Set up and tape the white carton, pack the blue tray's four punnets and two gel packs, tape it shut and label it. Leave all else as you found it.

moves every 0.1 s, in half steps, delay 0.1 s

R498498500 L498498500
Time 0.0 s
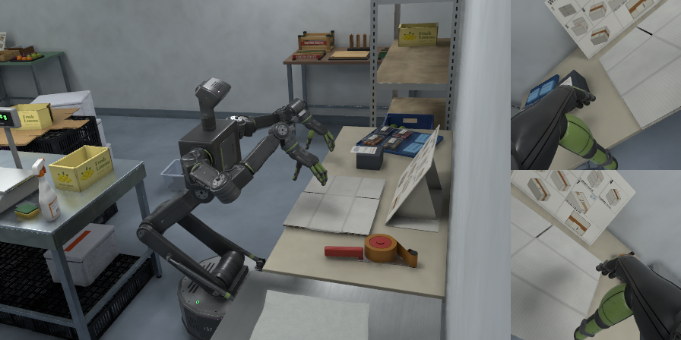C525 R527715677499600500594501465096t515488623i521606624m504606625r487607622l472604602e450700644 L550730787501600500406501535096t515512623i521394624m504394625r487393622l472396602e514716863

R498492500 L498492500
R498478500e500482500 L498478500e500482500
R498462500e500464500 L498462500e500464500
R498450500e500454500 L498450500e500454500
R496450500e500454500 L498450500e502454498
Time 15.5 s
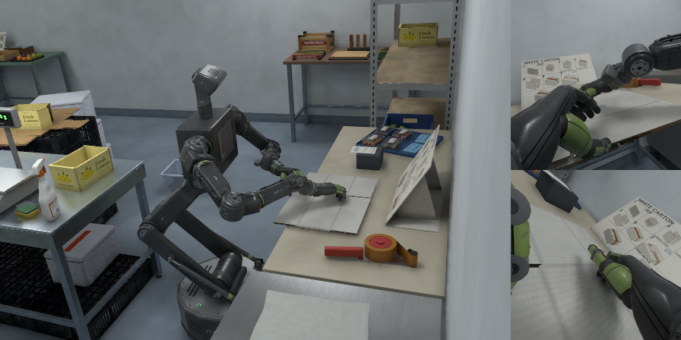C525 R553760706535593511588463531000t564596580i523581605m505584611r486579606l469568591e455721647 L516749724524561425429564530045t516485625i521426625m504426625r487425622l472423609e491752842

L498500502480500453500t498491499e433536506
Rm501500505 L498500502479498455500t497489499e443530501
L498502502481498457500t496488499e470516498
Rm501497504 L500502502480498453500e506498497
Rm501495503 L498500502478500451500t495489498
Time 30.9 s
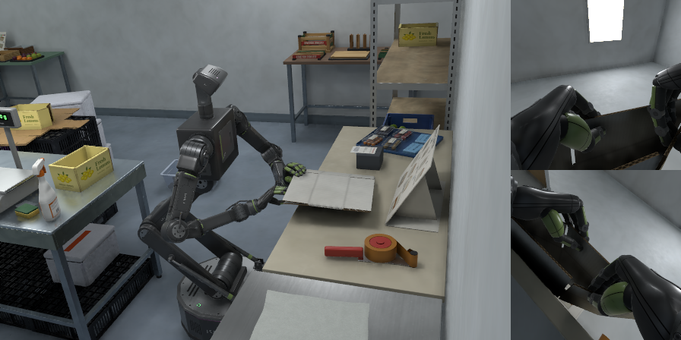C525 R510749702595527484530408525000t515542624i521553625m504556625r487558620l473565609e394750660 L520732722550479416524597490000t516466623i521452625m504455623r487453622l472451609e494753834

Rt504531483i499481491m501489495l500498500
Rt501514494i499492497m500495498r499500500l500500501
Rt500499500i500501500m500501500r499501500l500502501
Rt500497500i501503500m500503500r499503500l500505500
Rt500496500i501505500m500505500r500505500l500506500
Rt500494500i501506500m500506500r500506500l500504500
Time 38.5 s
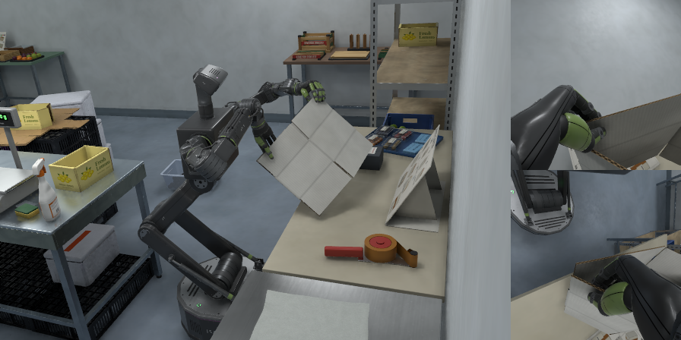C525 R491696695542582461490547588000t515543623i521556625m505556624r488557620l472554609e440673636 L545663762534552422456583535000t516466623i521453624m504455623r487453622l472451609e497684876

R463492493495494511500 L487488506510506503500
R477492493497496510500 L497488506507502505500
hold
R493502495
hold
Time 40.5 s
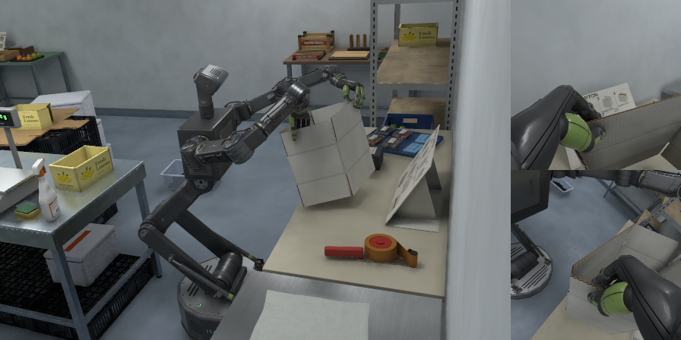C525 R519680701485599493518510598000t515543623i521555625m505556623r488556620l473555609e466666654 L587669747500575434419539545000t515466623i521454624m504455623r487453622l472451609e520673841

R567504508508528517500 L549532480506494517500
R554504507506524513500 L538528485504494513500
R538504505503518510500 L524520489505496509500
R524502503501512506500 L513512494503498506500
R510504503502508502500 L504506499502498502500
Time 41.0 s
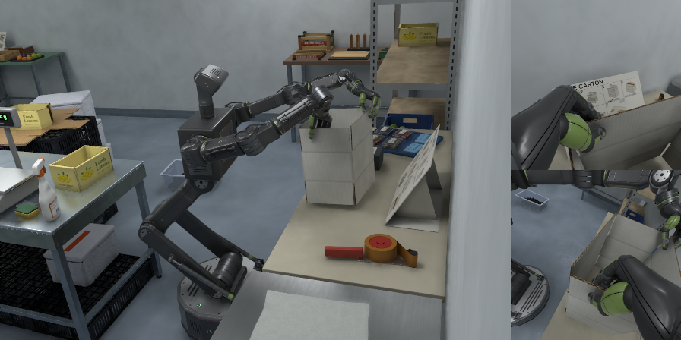C525 R535681703470595505537507593000t516543623i521555625m505556623r488556620l473555609e477665666 L600678742490578438413523543000t515466623i521454624m505455623r487453622l472451609e524673822

R502508500 L500508500
R498512500 L496510500
R498512500 L498514502
R498508500 L498510502
Rt505531483m500494497r501496499l501497499
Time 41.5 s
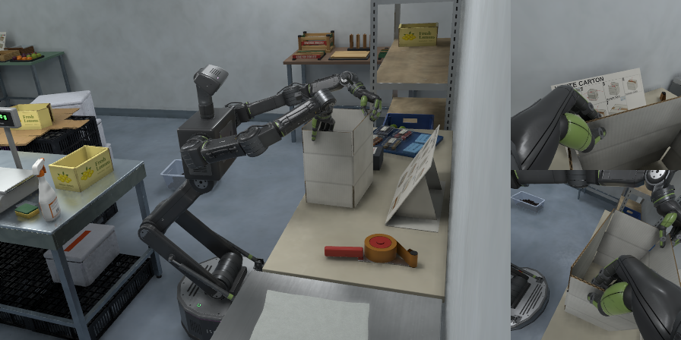C525 R537684703469595507540506592000t516543623i521555625m505556623r488557620l473555609e478667666 L601681741489578438412521542000t515466623i521454624m505455623r487453622l472451609e524675821

hold
hold
Rt502517493i499488495m500497499r500498499l500498500 Lt500483494i499511494m501507495
Rt500501500i500500501m501500500r499500500l499500500 Lt499500500i500501500m500501500
Rt500498500i500502500m500502500r500502500l500502500 Lt500502500i501498500m501498500r500498500l500498500
Rt500497500i500504500m500504500r500505500l501502499 Lt500504500i502496500m501496500r500495500l500496500
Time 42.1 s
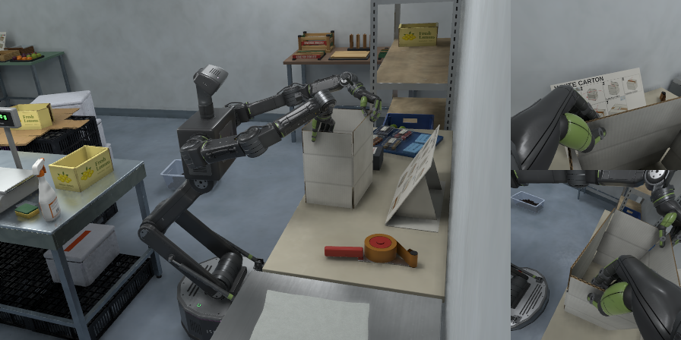C525 R537684703469595507540506592000t515541624i521555625m505556624r488557621l473555609e478667666 L600681741489578438412521542000t515467623i518453624m503454623r487453622l472451609e524675821

Rt500488500i500512500m499511501r500508500l500515500 Lt500509500i501485500m500483502r499481502l500487500
Rt500480500i500517499m500515501r500514501l499513500 Lt499517500i501472501m500475501r500481500l500477500
Rt500484500i500512500m500510501r500511501l500510500 Lt500511501i501480501m500481501
Rl500507500 Lt500502500m500490500r501491499
Rt500498500m499501500
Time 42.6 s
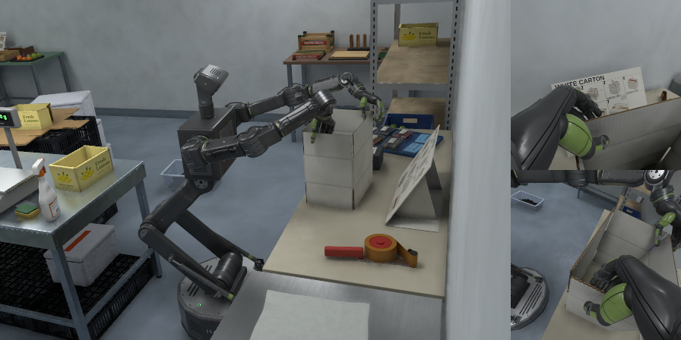C525 R537684703469595507540507591033t515524624i521571625m505571625r488570621l473569609e477667666 L601682742489578439412521542037t515482624i521429625m504431625r487433622l472429610e524675821

Rl499504500 Lt500496500r500496500
hold
hold
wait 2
R494498499 L494498499
hold
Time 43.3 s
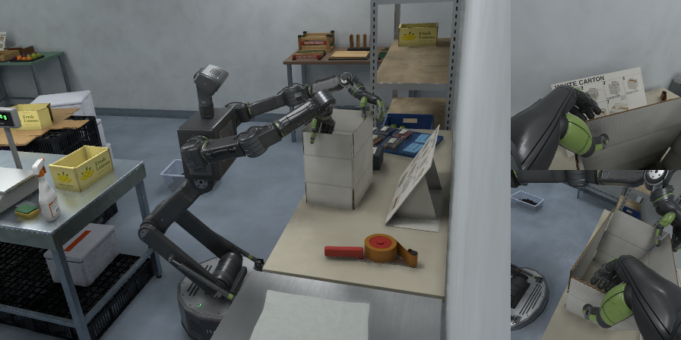C525 R537684703469595507540507591036t515521624i521572625m504572625r488572622l472575609e477667666 L601682742489578438412521542035t515478624i521428625m504429625r487427622l472426609e524675821

hold
hold
R498494502 L496494500e501490494
R498484502e503482506 L496484500e499480494
R496470500e501468506 L496468501500500500500e501470494
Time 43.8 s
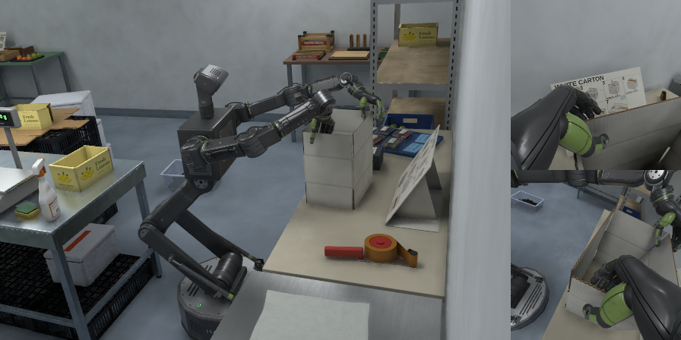C525 R537684703469595507540507591036t515521624i521572625m504572625r488572622l472575609e477667666 L600682741489578439412521542035t515478624i521428625m504429625r487427622l472426609e524674821

R496456500e503460506 L496456501e501462490
R496448500e505456509 L496448500e499456488
R498458502e505462507 L496456500e501462492
R498462502e505464505 L496462500e501466494
R498462500e503464504 L498462502e501464494
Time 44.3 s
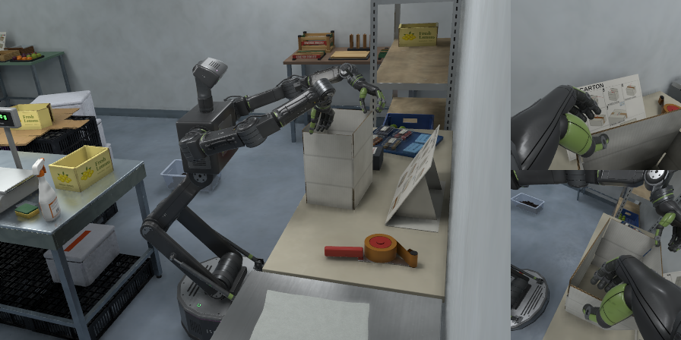C525 R536673703469595507540507591036t515521624i521572625m504572625r488572622l472575609e477657667 L600671741489578439412521542035t515478624i521428625m504429625r487427622l472426609e524664821

R496462500e504464502 L498462502e501464494
R496462500e504464502 L496462500e501464494
R496460500e503462504 L494460499e501464494
R496462501e503464504 L496460500e501466494
R496462501e505466505 L496462501e501466494
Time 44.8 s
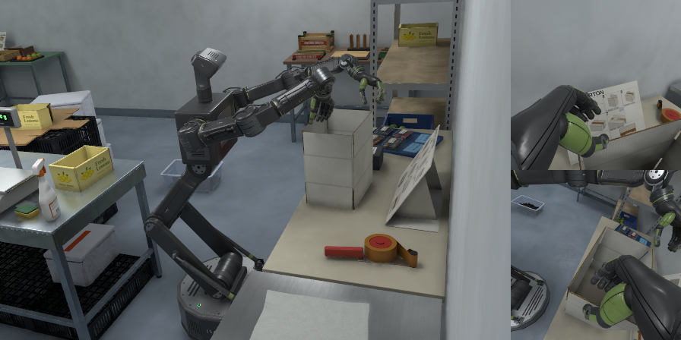C525 R537663703469595507540507591036t515521624i521572625m504572625r488572622l472575609e477646667 L600661741489578439412521542035t515478624i521428625m504429625r487427622l472426609e524654821

R498464500e505466505 L496464501e501466494
R498466500e503466504 L496464501e501466494
R496470501e504468500 L496470500e502470496
R496480501e502476496 L496480500e502478498
hold
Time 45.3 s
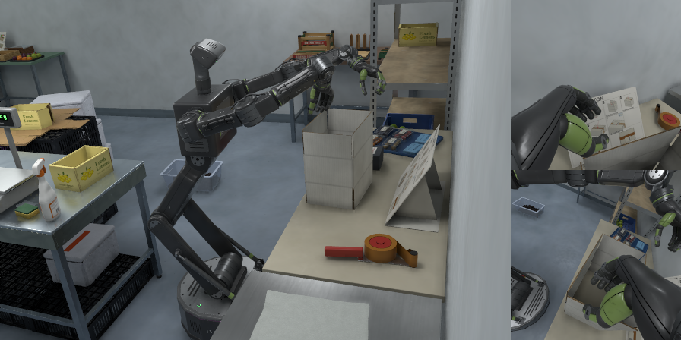C525 R537654703469595507540507591036t515521624i521572625m504572625r488572622l472575609e477637666 L600652741489578439412521542035t515478624i521428625m504429625r487427622l472426609e524644821

hold
hold
hold
hold
Lt500502500i500497500m500499500
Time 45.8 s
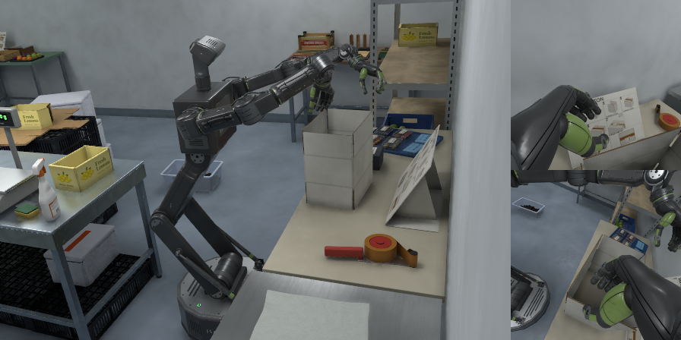C525 R537654703469595507540507591036t515521624i521572625m504572625r488572622l472575609e477636666 L601651741489578439412521542035t515478624i521428625m504429625r487427622l472426609e524643822

Lt500515502i500482500m500489501r500496500l500499500
R496498500 Lt497535498i500465495m500471498r500485500l499489499
Lt498547488i500452484m500455490r500465495l498472493
Lt499541482i499465485m500458486r500455488l497461484
Lt499525484i500477486m500469485r501460484l499465480
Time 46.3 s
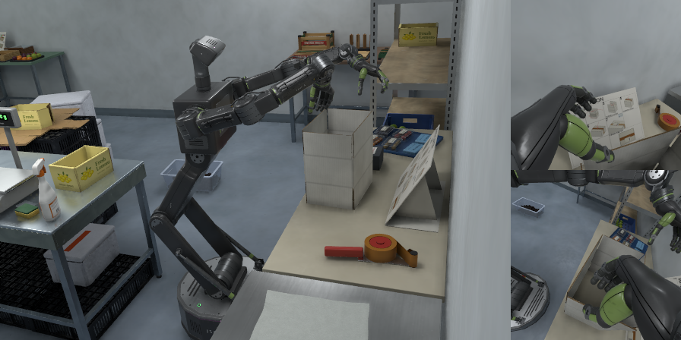C525 R537653703469595507540507591036t515521624i521572625m504572625r488572622l472575609e477636665 L600651741489578439412521542096t513510623i521393620m504400623r487411622l471414608e524643822

Lt502511490m500485491
Lt502504496i500495497r500489492l501491491
Ll500494493
Rt504502501i500504500m500501501 Ll499496495
Rt527515499i501523499m500511503r499505501l500501500 Lr500499500
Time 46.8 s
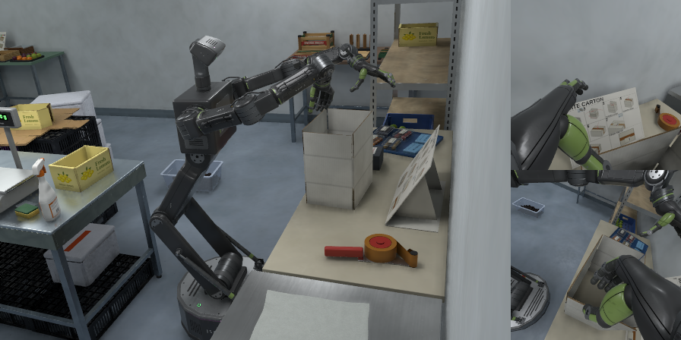C525 R537653703469595507540507591036t515521624i521572625m504572625r488572622l472575609e477636665 L600651741489578439412521542096t515536607i521370607m504370609r488370605l470378587e524643822

Rt547535486i503546491m500542501r498525501l497509499
Rt547554469i504555481m500562490r497546495l492527493
Rt522561457i503542478m501559481r496558481l489539483
Rt494552460i502523484m501539477r497542480l491536479
Rt487530477i501509491
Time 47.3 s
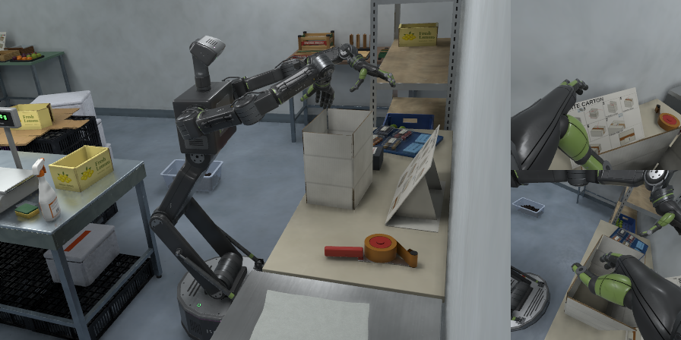C525 R537653703469595507540507591043t571574597i525630610m504633619r485618617l465601603e477636665 L600651741489578439412521542096t515536607i521370607m504370609r487369604l469375583e524643822

Ri501507493m500509491r499510491l499509491
Rt494503501i501505494r499507493
R501504494498498498500t496501501l500501498 L488502513497504494500
R506512481497494494500 L474510533490510481500
R511520475495492491500 L463518556486514470500
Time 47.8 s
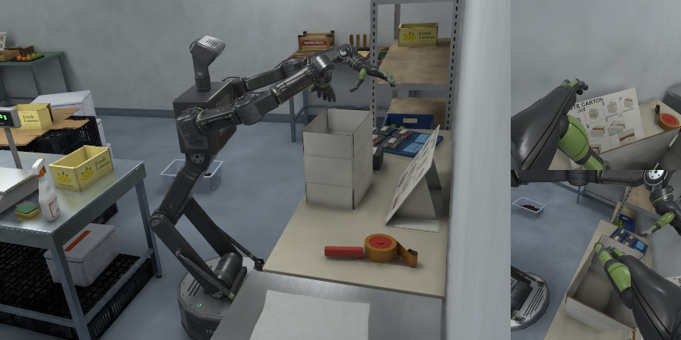C525 R537654702470595506540507592030t557603575i527643597m504653602r482644598l461622586e477636666 L600651742490578438413523543096t515536607i521370607m504370609r487369604l469375583e524644824

R513522473493492489500 L453520569482518464500
R516524468494490487500 L444524578477522457500
R519528458492488485500 L439530587474524450500
R522532454492486485500 L436532591472526446500
R522534452492486485500 L436532593472528446500
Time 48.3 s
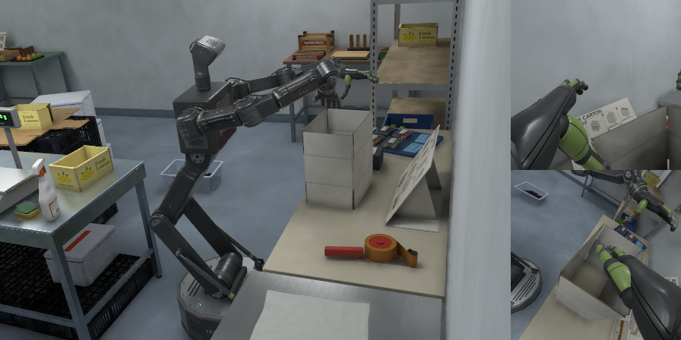C525 R542661693480598499532508594030t555604575i527644596m504653602r482645598l460623585e478638666 L588658760505567426436559549096t515536606i521370607m504370609r488369604l469375583e516664854

R519532456492488485500 L439530589474526448500
R517528462492490487500 L446526580476524453500e452600514
R512522465493490489500 L453524569477522459500e465596490
R512522467495490489500 L460522560480518465500e475582477
R509518475495492491500 L471516543487514476500e485556476
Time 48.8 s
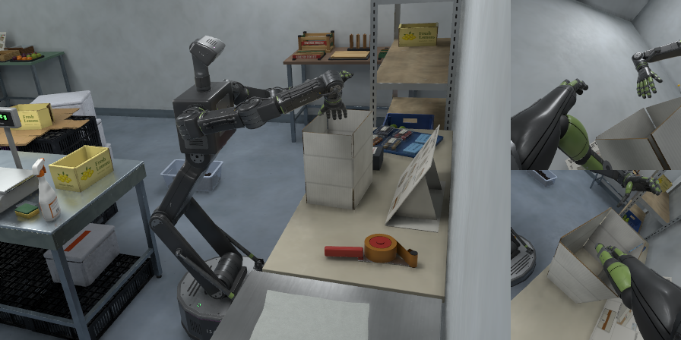C525 R549669682493599490522511597030t555604575i527644596m504653602r482645598l460623585e480641667 L573665782514544411482589542096t515536606i521370607m504370609r488369605l469375583e501692864

hold
L496502501498502498500
hold
L496498500
hold
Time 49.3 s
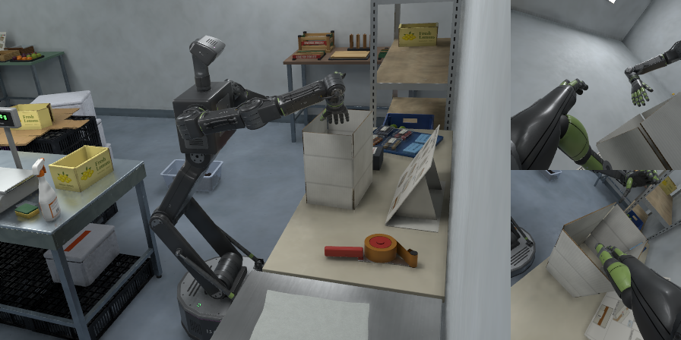C525 R551671679497599488519513597030t555604575i527644596m504653602r482645598l460623585e481642668 L570667788514537408494593537096t515536606i521370607m504370609r488369605l469375583e499699862

B500501499
B501505491
B503514477
B505524462
B507532448
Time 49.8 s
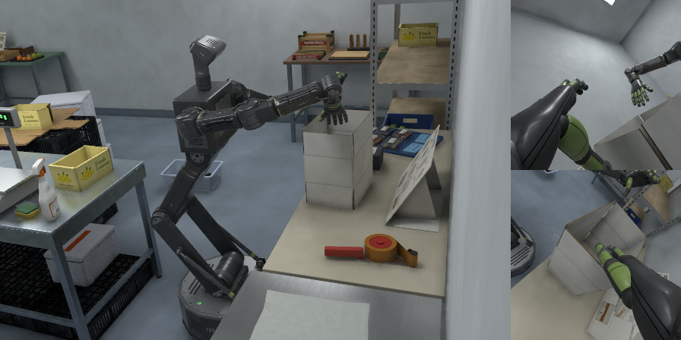C525 R548671676497599488524512596030t555604575i527644596m504653602r482645598l460623585e479642669 L572666783510538408496593538096t515536606i521370607m504370609r488369605l469375583e503699862

R503498508500500500500 B509538438
R500498504 B510542432
B510543431
B509541434
B508537440
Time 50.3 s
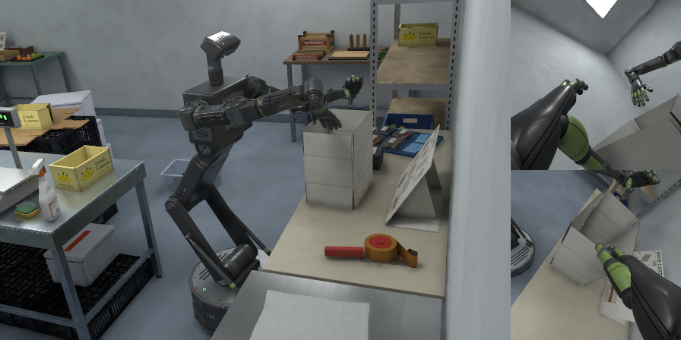C525 R536671668494599489546512588030t555604575i527644596m504653602r482645598l460623585e467642676 L585667767487537408505593537096t515536606i521370607m504370609r488369605l469375583e534699858

B507530451
B505521465
B502511481
hold
hold
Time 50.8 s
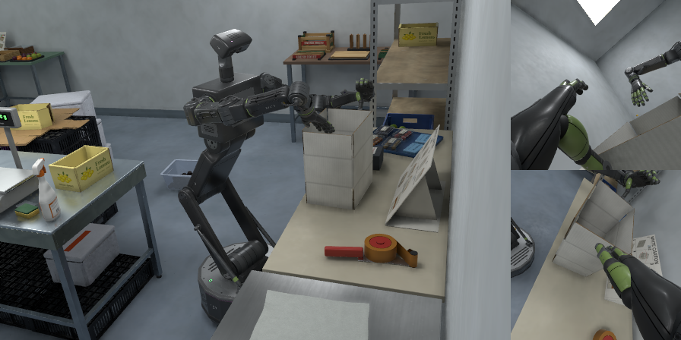C525 R528672663492599490558512581030t555604575i527644596m504653602r482645598l460623585e459642682 L590667755475538411510593536096t515536606i521370607m504370609r488369605l469375583e555699851

hold
hold
hold
hold
hold
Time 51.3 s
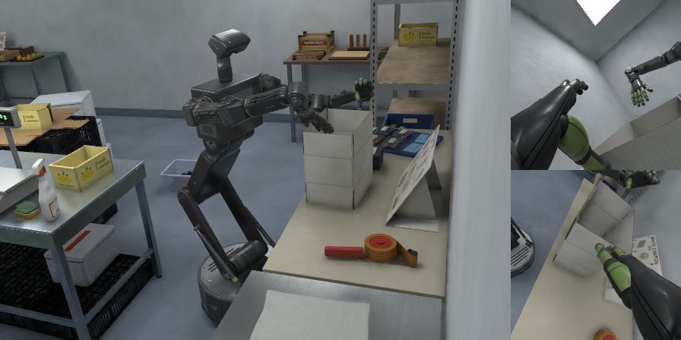C525 R528671663492599490558512581030t555604575i527644596m504653602r482645598l460623585e459642682 L590667755475537411510593536096t515536606i521370607m504370609r488369605l469375583e555699851

hold
hold
R499538510 L490496501
R504576519500498498500 L484496502500498500500e494510501
R505574523 L482496498e492516497
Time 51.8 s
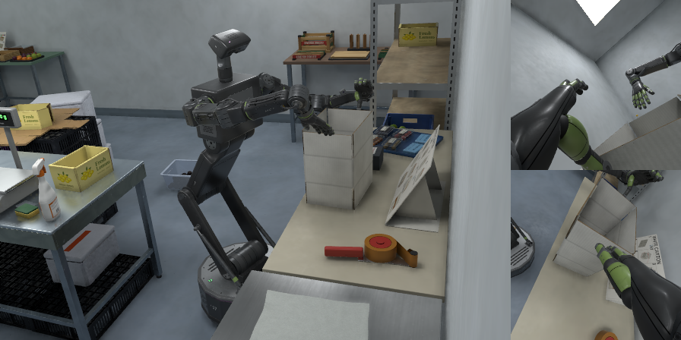C525 R528677665492599490558512581030t555604575i527644596m504653602r482645597l460623585e458644681 L589667755475538411510593536096t515536606i521370607m504370609r488369605l469375583e555699852

R509544525500498498500 L483496490500498498500e495514489
R514520534 L481498477
R517504540 L478498465
R519498543498500502500 L475500455506502499500
R517496540496500503500 L472504452513504496500
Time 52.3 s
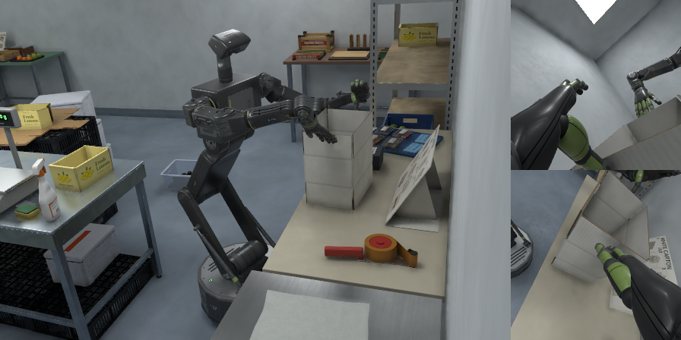C525 R532686674493599490557512581030t555604575i527644596m504653602r482645597l460623585e455651678 L584667749476538411510592537096t515537606i521370607m504370609r488369605l469375583e554703849

R517494540491500505500 L470510448521504493500
R517496542489500507500 L469516444525506493500
R519504543491500507500m501503497e526486519 L467524442527508491500e524464467
R519512543491498507500m501504495 L465534441529508490500
R517520540491498507500m502504495 L469544444532508488500
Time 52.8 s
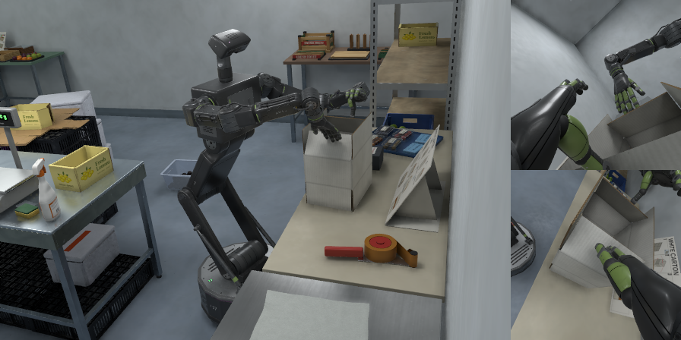C525 R537686683488598483557521580028t555604575i527644596m503650606r482645597l460623585e460648681 L577672735475559424519580556096t515537605i521370607m504370609r488369605l469375583e559695843

R513528538489498507500 L468554448532508488500t500499501
R512544532487498508500m503505494 L469566456532510488500
R509554525485498510500m502505494 L472574464534510486500
R501540512489500509500m502504495 L477572471532508486500
R489512495m502503496 L482560480526506489500t500499502
